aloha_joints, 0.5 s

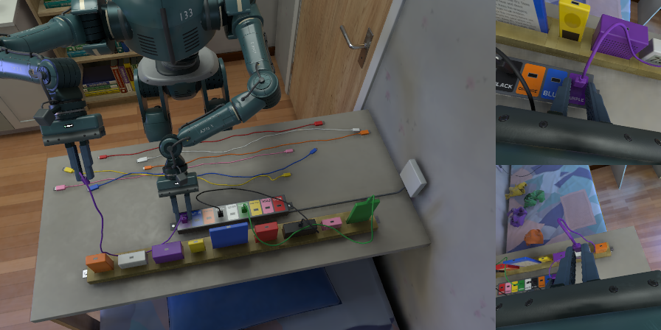R joints 115 42 -90 92 75 -77 52, 607 -200 364, 70 1 -71, 1 -100 0, 10. L joints 82 6 -103 81 39 -70 92, 588 -34 47, 69 0 -72, 1 -100 1, 23. Torso joints 409. Base. Camera 1072 66 1052, -52 10 -85, 18 98 0
[1.435, 0.108, -1.802, 1.416, 0.673, -1.221, 1.601, 0.21, 2.007, 0.727, -1.577, 1.609, 1.305, -1.343, 0.905, 0.09, 0.409, 0.000, 0.000, 0.000]

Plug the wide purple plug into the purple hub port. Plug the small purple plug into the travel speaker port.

[1.436, 0.109, -1.794, 1.415, 0.685, -1.220, 1.593, 0.21, 2.008, 0.727, -1.577, 1.609, 1.305, -1.343, 0.905, 0.00, 0.410, 0.000, 0.000, 0.000]
